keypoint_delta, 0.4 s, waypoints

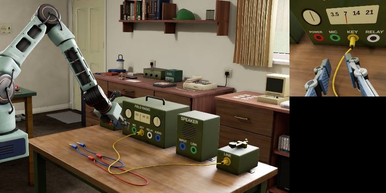R -96 446 1580, 35 63 69, 90 -1 -44, 32. Base. Camera 541, 0 19 98, 100 -2 0

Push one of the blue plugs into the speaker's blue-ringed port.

R482500460410503495421503542 B500500500
